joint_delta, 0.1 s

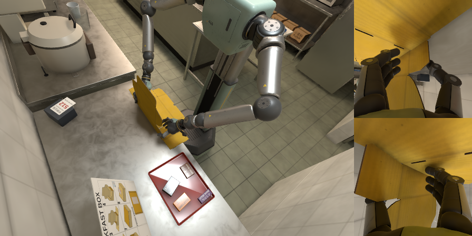R joints 57 43 -119 90 16 -9 -36, 526 -95 841, 52 60 -61, -83 54 -17, 55, tips 0 -37 145, 23 34 146, 0 36 146, -23 36 146. L joints 68 50 -119 95 -8 -5 -21, 524 165 862, 35 -51 -79, 82 57 -1, 56, tips 0 38 145, 23 -36 147, 0 -36 147, -23 -36 147. Torso joints 891. Base. Camera 868 598 1780, -42 -41 -81, -82 55 15

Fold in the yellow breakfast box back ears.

R478483499471521500492497t500502500i500515502m500500500r500500500 L483460535578420290664501t500499500i500499500m500501500r500500500 T499 B500500500
